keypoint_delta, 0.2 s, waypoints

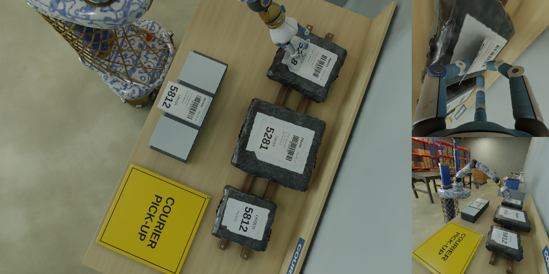R 326 995 420, 65 68 -33, 61 -73 -30, 31, tips 0 -28 146, 18 11 147, -18 11 147. Base. Camera 1962, 1 99 12, 100 -1 0

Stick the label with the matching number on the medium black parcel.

R512492494475520513498509502t500490500i507504500m493504500 B500500500
